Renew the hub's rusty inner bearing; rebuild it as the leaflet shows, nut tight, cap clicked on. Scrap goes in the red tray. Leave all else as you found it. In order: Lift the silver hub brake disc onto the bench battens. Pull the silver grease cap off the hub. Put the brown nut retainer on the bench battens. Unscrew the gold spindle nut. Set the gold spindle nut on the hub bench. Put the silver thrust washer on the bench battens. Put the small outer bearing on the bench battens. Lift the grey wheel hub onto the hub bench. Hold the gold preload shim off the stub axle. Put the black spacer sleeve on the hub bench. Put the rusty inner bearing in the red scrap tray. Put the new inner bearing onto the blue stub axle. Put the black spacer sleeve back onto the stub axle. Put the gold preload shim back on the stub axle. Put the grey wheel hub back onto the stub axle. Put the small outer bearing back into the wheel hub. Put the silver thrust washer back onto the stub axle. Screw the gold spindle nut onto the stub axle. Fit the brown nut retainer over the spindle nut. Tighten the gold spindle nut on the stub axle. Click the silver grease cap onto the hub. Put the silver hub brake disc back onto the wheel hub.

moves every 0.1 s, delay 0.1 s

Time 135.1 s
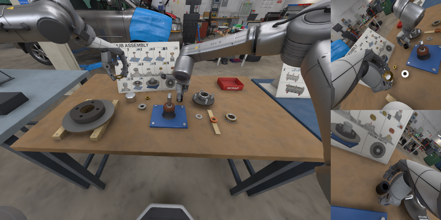C542 R522595386500600500529500596063t512510634i525589636m507589636r489545568e584509319 L451550360500600500440500420029t514475634i526429635m507430635r489453560e367509283

Lt499487497
R500493499t500502500 Lt499487497
R500483499 Lt499487497
R500467498 Lt499487497
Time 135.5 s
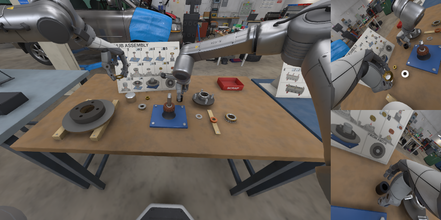C542 R522593386500600500529500596066t512509634i526592636m507591636r489544571e584509319 L451550360500600500440500420029t514475634i526429635m507430635r489453560e367509283

R499452495 Lt499487497
R496443488 Lt499487497
R491443479 Lt499487497
R486449469 Lt499487497
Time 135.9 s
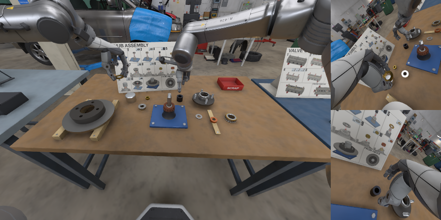C542 R520573383500600500529500596066t512510634i526592636m507592636r489544571e585500315 L451550359500600500440500420029t514475634i526429635m507430635r489453560e367509283

R480458459e493472483 Lt499487497
R476470450e489473484 Lt499487497
R474482445 Lt499487497
R477498450 Lt499487497
